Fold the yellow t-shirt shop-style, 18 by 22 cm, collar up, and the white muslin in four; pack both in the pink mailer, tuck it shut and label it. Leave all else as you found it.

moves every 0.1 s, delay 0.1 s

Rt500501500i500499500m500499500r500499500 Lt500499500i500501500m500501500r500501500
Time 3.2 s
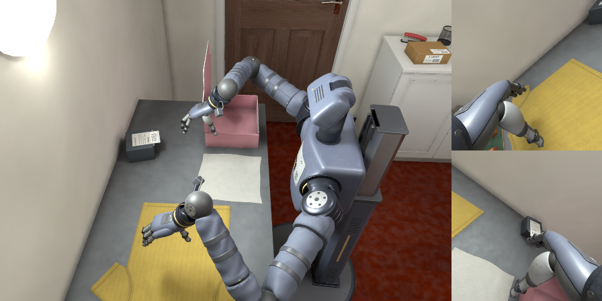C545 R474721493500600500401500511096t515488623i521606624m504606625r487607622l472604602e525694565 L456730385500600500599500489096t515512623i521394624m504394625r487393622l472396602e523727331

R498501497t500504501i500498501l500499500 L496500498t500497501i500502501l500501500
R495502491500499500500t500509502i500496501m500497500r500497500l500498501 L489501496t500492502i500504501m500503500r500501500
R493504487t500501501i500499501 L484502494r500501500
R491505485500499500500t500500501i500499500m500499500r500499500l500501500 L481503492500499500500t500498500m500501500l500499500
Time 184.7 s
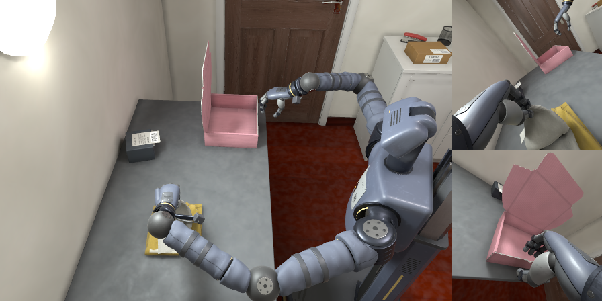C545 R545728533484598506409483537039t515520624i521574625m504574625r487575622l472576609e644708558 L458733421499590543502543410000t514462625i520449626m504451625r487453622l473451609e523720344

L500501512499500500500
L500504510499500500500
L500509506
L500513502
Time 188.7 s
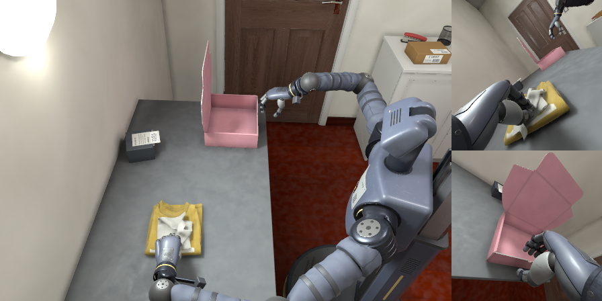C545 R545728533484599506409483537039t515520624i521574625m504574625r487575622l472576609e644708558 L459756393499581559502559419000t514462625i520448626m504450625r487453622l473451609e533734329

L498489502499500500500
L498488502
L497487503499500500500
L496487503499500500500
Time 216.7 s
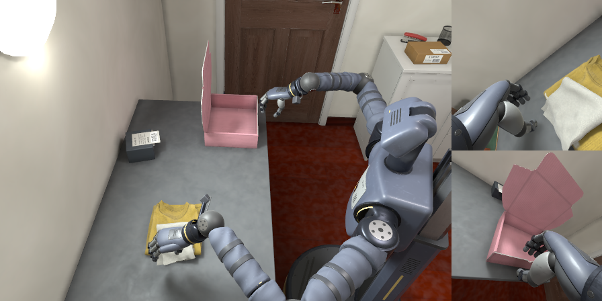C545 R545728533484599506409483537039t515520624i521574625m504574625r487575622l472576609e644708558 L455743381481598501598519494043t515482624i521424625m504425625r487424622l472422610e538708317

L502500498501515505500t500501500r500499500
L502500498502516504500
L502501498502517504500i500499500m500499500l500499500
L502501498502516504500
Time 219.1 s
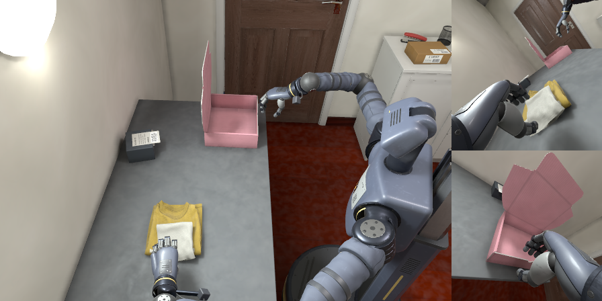C545 R545728533484598506409483537039t515520624i521574625m504574625r487575622l472576609e644708558 L459747378494581558508558419051t515486624i521420625m503420625r487420622l473417610e538721318

hold
hold
L500496508495500500500t500499500l500501500e497501503
L498493517490501499500i500501500m501501500r500501500e495498508
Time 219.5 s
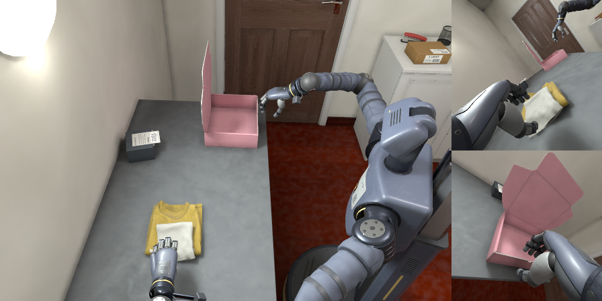C545 R545728533484598506409483537039t515520624i521574625m504574625r487575622l472576609e644708558 L459747378496581558504559419051t515486624i521420625m503420625r487420622l473417610e536723322

L498492522488501499500
L498492523488501500500t500499500r500502500l500501500
L499494523487501500500t500494500i499503500m500502500
L499496523487501500500t500498500i500502500l500501500
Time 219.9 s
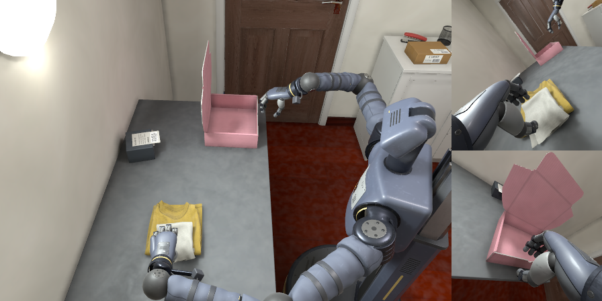C545 R545728533484599506409483537039t515520624i521574625m504574625r487575622l472576609e644709558 L458745387498590543503543410049t515485624i521421625m504421625r487421622l473419610e532720326

L498496523487501500500t500495500i500503500m500502500l500501500
L498497524486501500500t500501500i500499500m499500500
L498498524485500500500i500499500
L499500524485500500500i500499500m500499500
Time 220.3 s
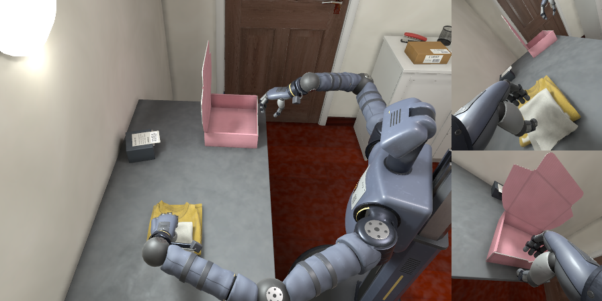C545 R545728533484598506409483537039t515520624i521574625m504574625r487575622l472576609e644709558 L457744397499597523502523403044t515482624i521423625m504423625r487421622l473420610e527716333

L499503524485500500500
L498507525484500500500t500501500
L498511523485500500500
L499514520486500500500m500501500r500501500
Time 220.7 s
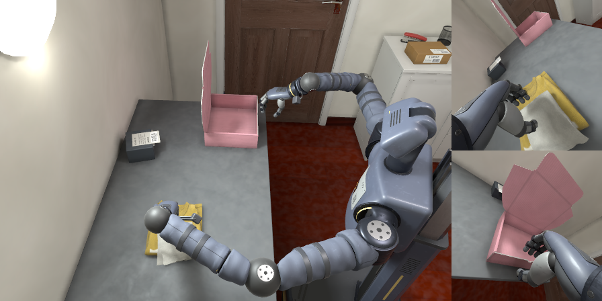C545 R545728533484598506409483537039t515520624i521574625m504574625r487575622l472576609e644709558 L456746407500600500502500400046t515484624i521422625m504422625r487422622l473420610e522711345

L500516513490500500500
L500516507495500500500t500499500i500501500r500501500l500501500e498501509
L500518502498500500500t500494500i500503500m500501500r500501500e499503502
L500517501t500499500i500501500
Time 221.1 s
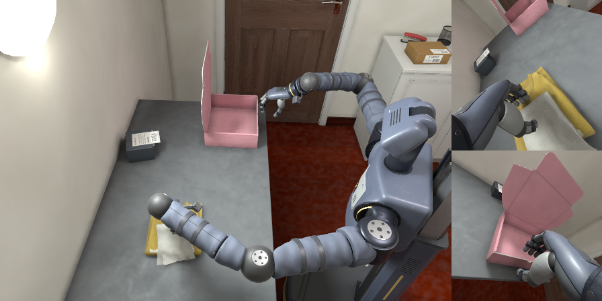C545 R545727533484598506409483537039t515520624i521574625m504574625r487575622l472576609e644708558 L456753411500599487502487401045t515483624i521423625m504423625r487422622l473420610e520710353

L500511501
hold
hold
hold
hold
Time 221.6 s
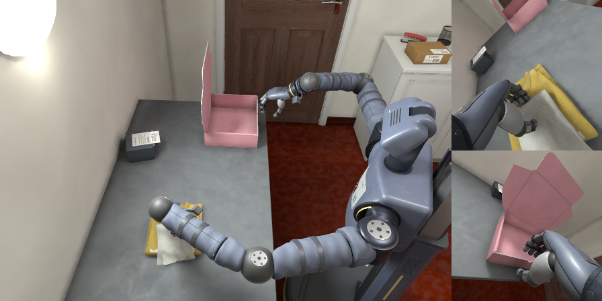C545 R545728533484598506409483537039t515520624i521574625m504574625r487575622l472576609e644708558 L456757411500599487502487401044t515482624i521424625m504424625r487423622l473421610e520712353

L500500502t500497500i500503500m500503500r500503500l500502500
L500501503t500496500m500501500r500506500l500507500
L500500504t500497500i500503500m500503500r500504500l500501500
Lt500496500i500505500m500505500r500506500l500503500
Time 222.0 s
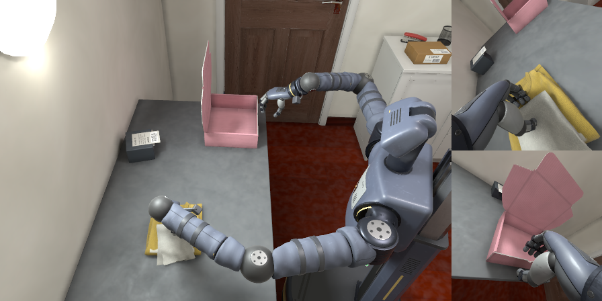C545 R545728533484598506409483537039t515520624i521574625m504574625r487575622l472576609e644708558 L456757412500599487502487401039t515480624i521426625m504425625r487427622l473425610e520712354

L500499502t500496500i500505500l500503500
L500499502t500496500i500505500m500505500r500506500l500507500
L501499503t500496500i500505500m500505500l500503500
L501500503t500496500i500505500m500505500r500506500l500505500
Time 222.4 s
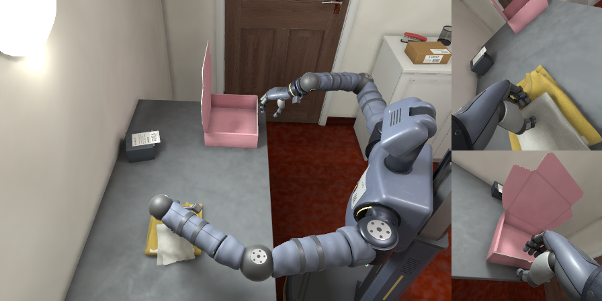C545 R545728533484598506409483537039t515520624i521574625m504574625r487575622l472576609e644708558 L456757413500599487502487401029t515476624i521432625m504431625r487433622l473429610e520711355

L500500502t500496500i500505500m500505500l500505500
L500500502t500495500i500505500m500505500r500506500
L500499503t500495500i500505500m500505500l500506500
L500499503t500495500i500506500m500505500r500504500l500506500
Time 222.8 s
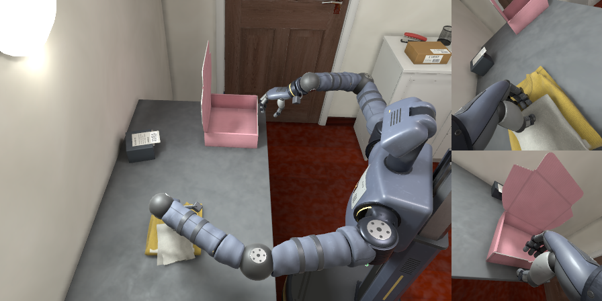C545 R545728533484598506409483537039t515520624i521574625m504574625r487575622l472576609e644708558 L456757414500599487502487401018t515471624i521438626m504438626r487439622l473434610e520712355

L500499502t500495500m500505500l500505500
L500500502t500495500i500506500m500506500r500506500l500506499
L500500502t500495500i500506500m500506500r500506500l500506499
L500500502t500495500i500506500m500506500r500506499l500506500
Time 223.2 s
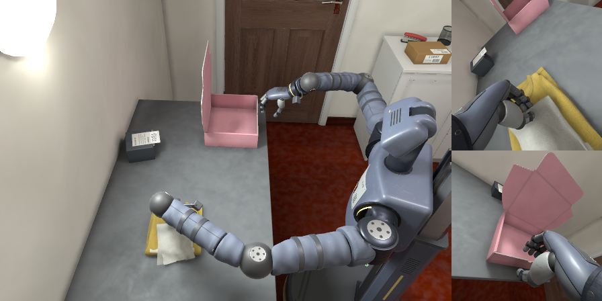C545 R545728533484598506409483537039t515520624i521574625m504574625r487575622l472576609e644708558 L456756416500599487502487401005t515465625i521445626m504444626r487444622l472442609e519711356

Lt500495500i500507499m500506500r500506499l500505500
Lt500495500i500506499m500506500r500506500l500505500
L500499500t500493499m500505499l500505500
Lt500492499
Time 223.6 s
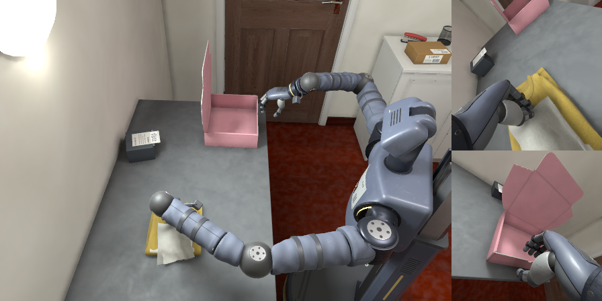C545 R545728533484598506409483537039t515520624i521574625m504574625r487575622l472576609e644708558 L456756416500599487502487401000t515462626i522449626m504451626r487452622l472449609e519711357

Lt500489497i499506498m500503498
Lt501483493i498510496m500505497
Lt502478491i498513495m501506497
hold
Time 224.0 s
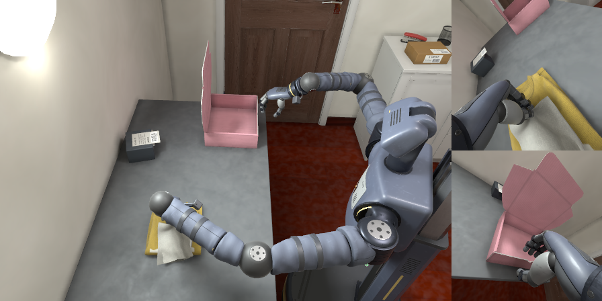C545 R545728533484598506409483537039t515520624i521574625m504574625r487575622l472576609e644708558 L456756416500599487502487401000t515461625i521449626m504452625r487453622l472451609e519711357

hold
hold
L500500502498500500500
L500500503497500500500
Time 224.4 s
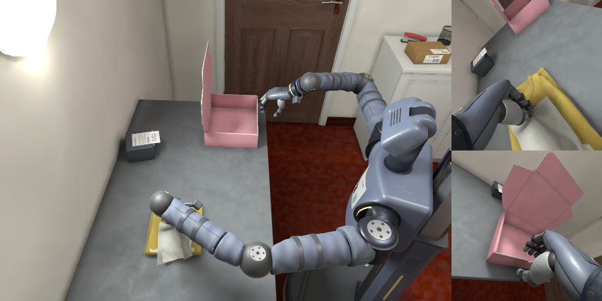C545 R545728533484598506409483537039t515520624i521574625m504574625r487575622l472576609e644708558 L456756416500599486502486401000t515461625i521450626m505453625r487453622l472451609e519711357

L500500504497500500500
L500500505496500500500
L500500505496500500500
L499500504496500500500
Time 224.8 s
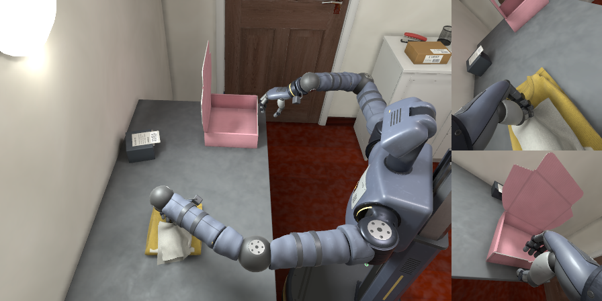C545 R545728533484598506409483537039t515520624i521574625m504574625r487575622l472576609e644708558 L456756418500598481502481402000t515461625i521450626m505453625r487453622l472451609e519710361

L500500504497500500500
L500500504497500500500
L500500502
hold
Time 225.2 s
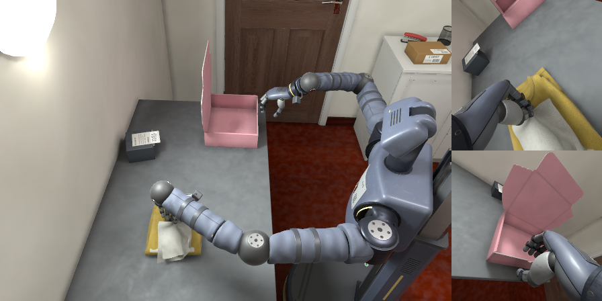C545 R545728533484598506409483537039t515520624i521574625m504574625r487575622l472576609e644708558 L456756419500597476502476403000t515461625i521450626m505453626r487453622l472451609e518709365

hold
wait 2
L500500501t502481493i499510496m500504498r500499500l500499500
L500500502t501489496i500504498m499499499r500496500l500496500
L500500503t501502499i500493500m499490500r500490500l499488501
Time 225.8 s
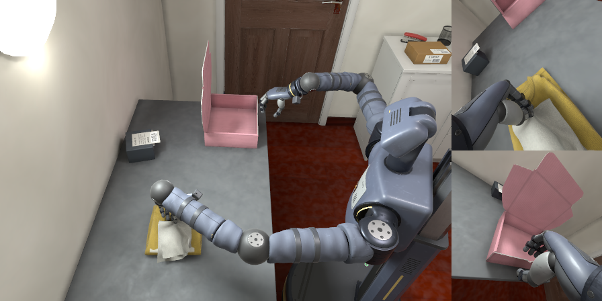C545 R545728533484598506409483537039t515520624i521574625m504574625r487575622l472576609e644708558 L456756420500597476502476403000t515461625i521450626m505452626r487453622l472451609e518709365

L500499503t500500499i500497500m500494500r500493500l500495500
L500499503t500509500i499489499m500487500r501492499l500491500
L500498502t500505500i499495500m500495500r500496500l501497499
L500498502t500509500i500492500m500492500r500491500l500494500
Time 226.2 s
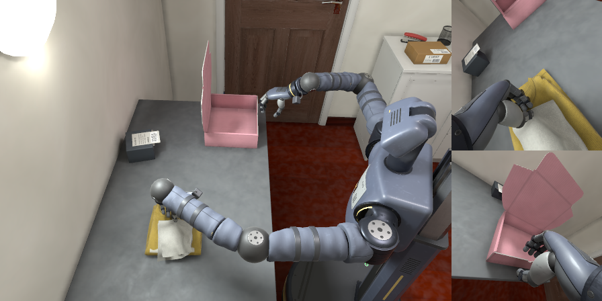C545 R545728533484598506409483537039t515520624i521574625m504574625r487575622l472576609e644708558 L456756421500597476502476403008t515464624i521442625m504441625r488443621l472441610e518709366

L500496502t500504500i500497500m500497500r500494500l500495500
L500490501502500500500t500506500i500495500m500494500r500493500l500492500
L500485498505500500500t500503500m500497500l500495500
L501484495506500500500t500505500i500495500m500496500r500495500l500495500
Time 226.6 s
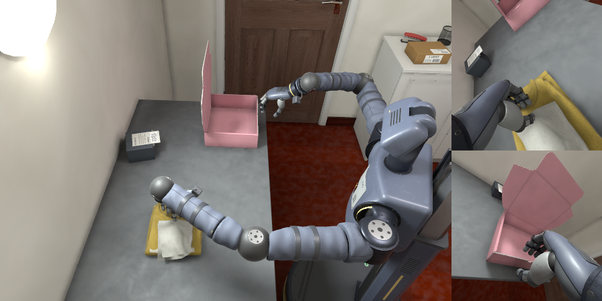C545 R545728533484599506409483537039t515520624i521574625m504574625r487575622l472576609e644708558 L455753421500598478502478402020t515471624i521436625m504435625r488435621l472433609e518708367

L501485494507500500500m500497500l500497500
L501486490508500500500t500504500i500496500m500496500r500496500l500496500
L502488485508500500500t500504500i500497500m500497500r500497500l500496500
L503489480508500500500i500497500m500497500r500497500e506501471
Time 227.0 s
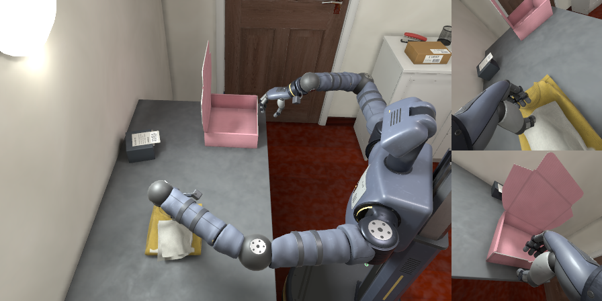C545 R545728533484599506409483537039t515520624i521574625m504574625r487575622l472576609e644708558 L456747418500599489502489401029t515475624i521431625m504431625r488430621l472429609e519708360

L503490477508500500500t500503500i500497500m500497500r500497500l500497500e507500470
L504491475509500500500
L504493474509500500500t501503500i500497500m500497500r500497500l500497500
L503497474509500500500i500498500r500498500
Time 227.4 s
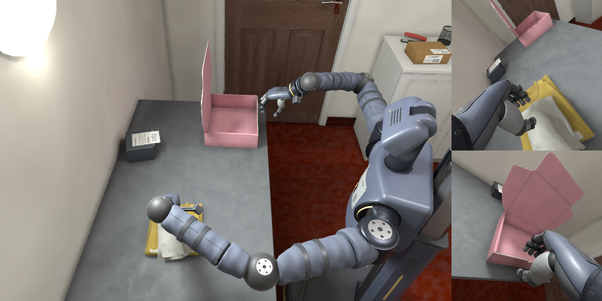C545 R545728533484598506409483537039t515520624i521574625m504574625r487575622l472576609e644708558 L458742409499600502502502400036t514478624i521428625m504428625r488427621l472425609e522708347

L503498476510500500500t500503500i500498500m500497500r500498500l500497500
L503500477510500500500
L502501478509500500500t500503500i500498500m500498500r500498500l501498500
L502502478509500500500
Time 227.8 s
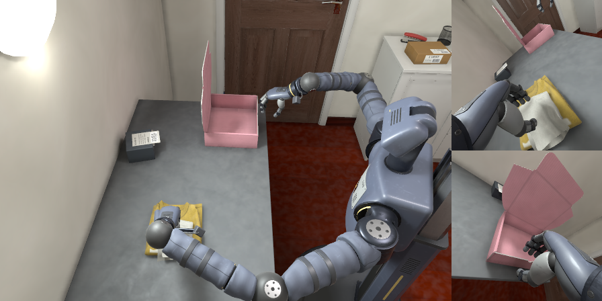C545 R545728533484599506409483537039t515520624i521574625m504574625r487575622l472576609e644708558 L459742399499599517502517401041t515481624i521425625m504424625r488425621l472422609e526712336

L502503478509500500500t500502500i500497500m500498500r500498500l500498500
L502504479509500500500i500498500
L501504480508500500500t500502500i500498500m500498500r500498500l500498500
L501505481508500500500
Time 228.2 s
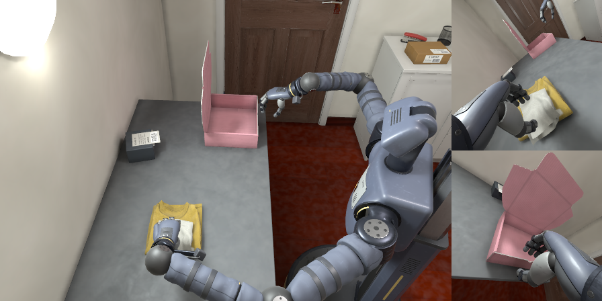C545 R545728533484598506409483537039t515520624i521574625m504574625r487575622l472576609e644708558 L460743390498595530502530405046t515483624i521423625m504422625r488423621l472420609e530716328

L501505483507500499500
L501504489504500499500
hold
hold
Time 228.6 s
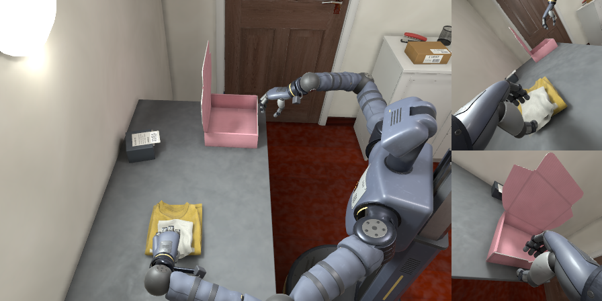C545 R545728533484598506409483537039t515520624i521574625m504574625r487575622l472576609e644708558 L460745384499593538502538407048t515485624i521422625m504421625r487422621l473419609e533719325

hold
hold
L499503498502500500500m500501500
L499507496505500501500t500498500i500501500r500501500l500501500
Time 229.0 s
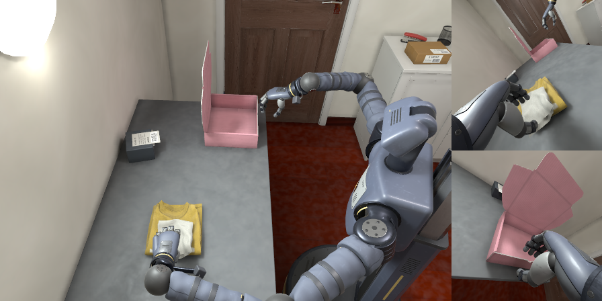C545 R545728533484598506409483537039t515520624i521574625m504574625r487575622l472576609e644708558 L460745384499592538502538408048t515485624i521422625m504421625r487421621l473419609e533719325

L499510495507500500500t500499500
L499511495507500500500e502506498
L499512497507500500500m500501500e501506499
L498513497507500500500l500501500
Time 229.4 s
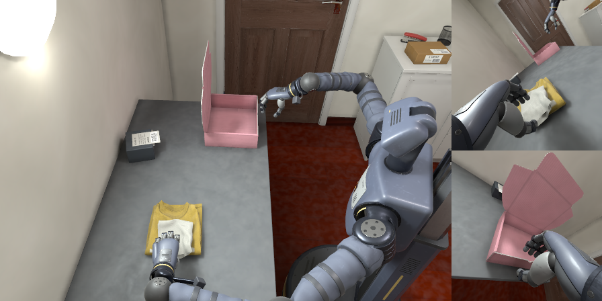C545 R545728533484599506409483537039t515520624i521574625m504574625r487575622l472576609e644708558 L460749383498588547502547412046t515484624i521423625m504422625r488422621l473420609e534722324

L499514498508501500500i500501500
L499514499508500500500
L499514499507500500500
L499513499507500500500r500501500e499515507
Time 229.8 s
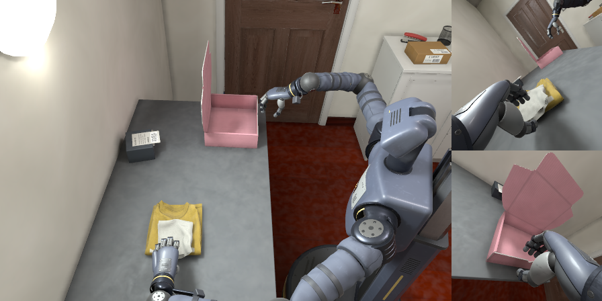C545 R545728533484598506409483537039t515520624i521574625m504574625r487575622l472576609e644708558 L459755382498582557502557418045t515484624i521423625m504423625r488422621l473421609e534727325

L500513501506500500500t500499500e501515506
L500513501505500500500e501513506
L500507501504500500500
hold
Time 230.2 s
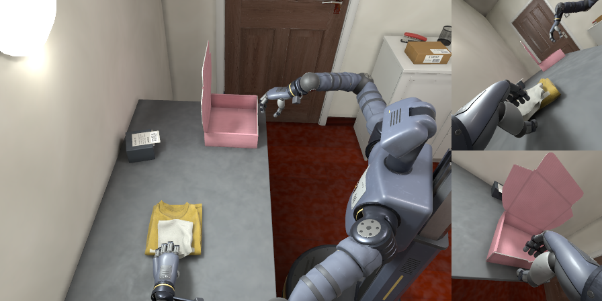C545 R545728533484599506409483537039t515520624i521574625m504574625r487575622l472576609e644708558 L459760383498577564502564423045t515483624i521424625m504423625r488423621l473421609e534733328

hold
L502500501t500501500i500499500m500499500r500499500l500499500
L504500502t500502500i500498500m500498500r500498500l500498500
L505499503e505505495
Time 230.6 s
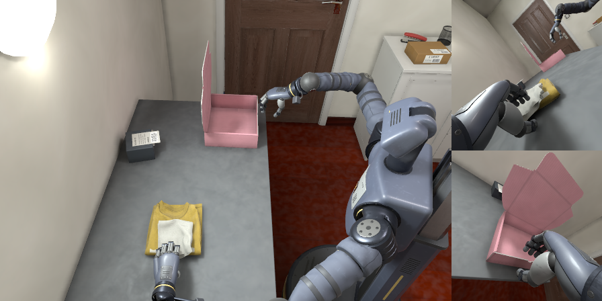C545 R545728533484598506409483537039t515520624i521574625m504574625r487575622l472576609e644708558 L459760383498576565502565424045t515483624i521423625m504423625r488423621l473420609e534733328

L505499503t500502500i500498500m500498500r500498500l500498500e505506496
L506500504e504506496
L505500504t500502500i500498500m500499500r500498500e505504496
L505500505i500499500l500499500
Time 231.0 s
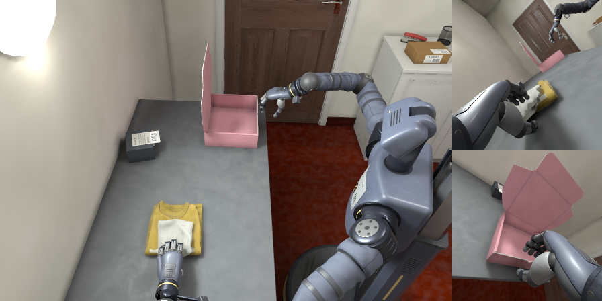C545 R545728533484598506409483537039t515520624i521574625m504574625r487575622l472576609e644708558 L462760385498576565502565424049t515485624i521421625m504421625r487421621l473418609e536736326

L505500505t500502500i500499500m500499500
L504499505i500499500r500499500
L504499505m500499500r500499500l500499500
L504500506i500499500
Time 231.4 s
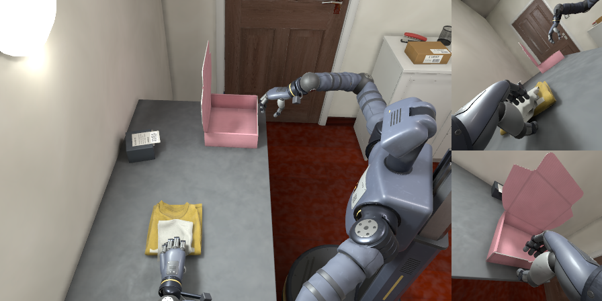C545 R545728533484598506409483537039t515520624i521574625m504574625r487575622l472576609e644708558 L464760387498576565502565424052t515487624i521420625m504420625r487419621l472417609e538736324

L504500506
L503500507
L502500508
L501500508
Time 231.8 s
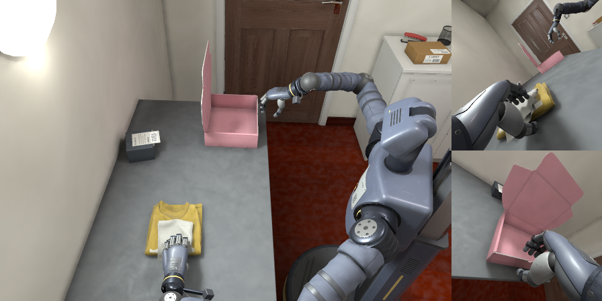C545 R545728533484599506409483537039t515520624i521574625m504574625r487575622l472576609e644708558 L465760390498576565502565424053t515487624i521419625m504419625r487419621l472416609e539737323

L500499508
L500499506
L499498503t500499500r500503500l500503500
L499496499t501493500i500503500m500502500r500506500l500506500
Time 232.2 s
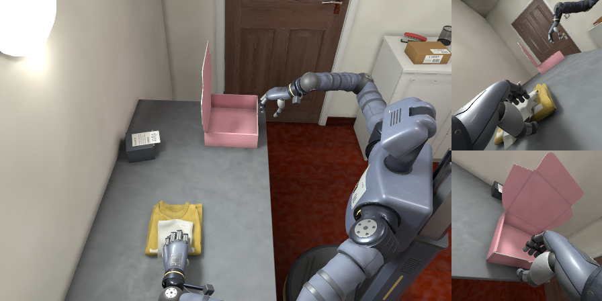C545 R545728533484599506409483537039t515520624i521574625m504574625r487575622l472576609e644708558 L465760393498576565502565424053t515487624i521419625m504419625r487419621l472417609e538737324

L499494497t501488499i500506499m500503499
L498493497t501482498i500510499m500505499r500504500l500504500
L497494498t500502500i500500501m500501500l500501500
L497495498t499500500i500501500m500502500r500504500l500504500
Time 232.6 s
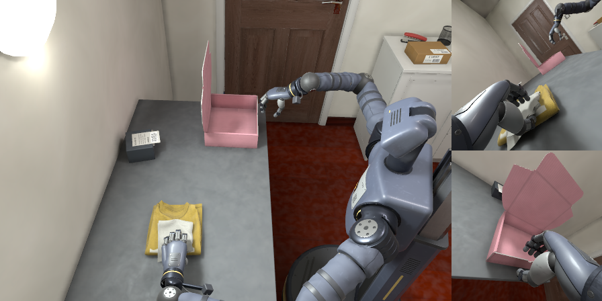C545 R545728533484598506409483537039t515520624i521574625m504574625r487575622l472576609e644708558 L464757392498576565502565424033t516473623i521427625m504423625r487425621l472423609e538737324

L498496498t499508501i500498500r500499500l500499500
hold
Lm500501501
hold
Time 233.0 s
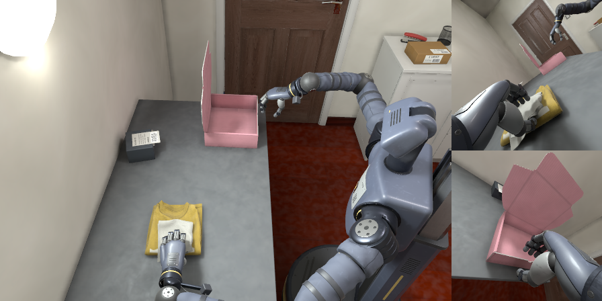C545 R545728533484598506409483537039t515520624i521574625m504574625r487575622l472576609e644708558 L463756391498576565502565424042t515481624i521425625m504424625r487424621l472422609e537736325

hold
L498499500t500498500m500501500r500505500l500505500
L496497501t501493499i500503500m500502499l500506500
L496497502t500499500i500500501m500501499l500504500
L496498503t500496500i500502500m500502500r500503500l500502500
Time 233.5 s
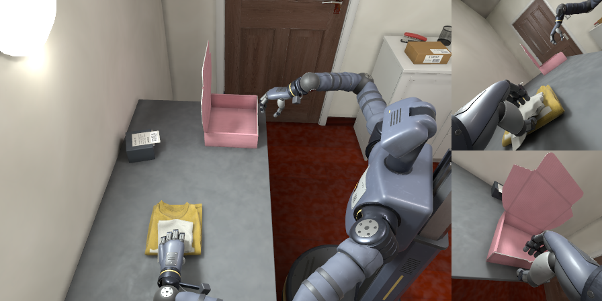C545 R545728533484598506409483537039t515520624i521574625m504574625r487575622l472576609e644708558 L462755391498576565502565424037t515477624i521426625m504426625r487429621l472427609e536736326

L495497503t500500501i500503500m500503500r500501500
L494497502t500499500i500503499m500501500r500502500l500502500
L495499502t500493499i500505500m500502500r500502500l500503500
L495499503t500496500i500504500m500504500r500504500l500504500
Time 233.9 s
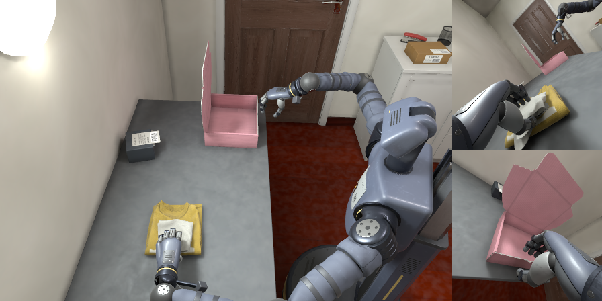C545 R545728533484598506409483537039t515520624i521574625m504574625r487575622l472576609e644708558 L460754392498576565502565424033t515476624i521429625m504428625r487431621l472429610e534735328

L495499502
L497499501t500499501i500504500m500505500
L498500501t500499500i500501500m501500500r500503500l500503500
Lt500493498i500504499m500501499r500503500l500503500
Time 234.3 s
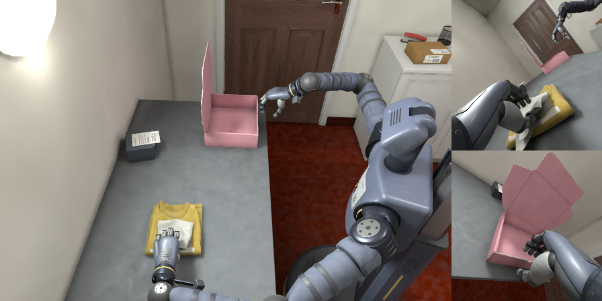C545 R545728533484598506409483537039t515520624i521574625m504574625r487575622l472576609e644708558 L458754393498576565502565424024t515472624i521433625m504433625r488434621l472432610e533735331

Lt500497499i500501500m500501500r500504500l500504500
Lt500493499i500503500m500503500r500502500
Lt501489497i500505498m500504499
Lt501487496i500507498m500504499r500501500
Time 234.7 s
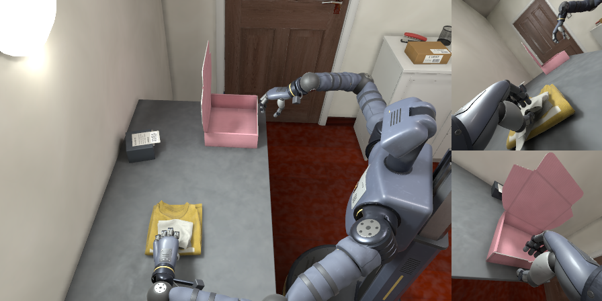C545 R545728533484598506409483537039t515520624i521574625m504574625r487575622l472576609e644708558 L458754393498576565502565424016t515466623i521436625m504435625r488438621l472436610e533735331

Lt501490496i500506498m500504499r500502500l500501500
Lt499513503i500495502m500498501r500496500l500496500
Lt499516505
Lt499515504i500494502
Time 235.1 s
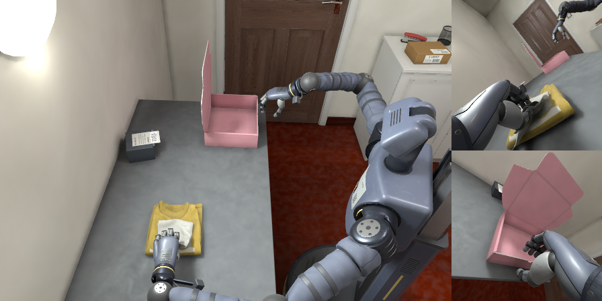C545 R545728533484598506409483537039t515520624i521574625m504574625r487575622l472576609e644708558 L458754393498576565502565424011t516463622i521438624m504437624r488437621l472435610e533735331

Lt500505502
Lt500501500
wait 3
L500500499t500499500i500501500r500505500l500505500
L501501498t500494499i500503499m500501500r500506500
L501502498t500497500i500503500m500502500r500502500
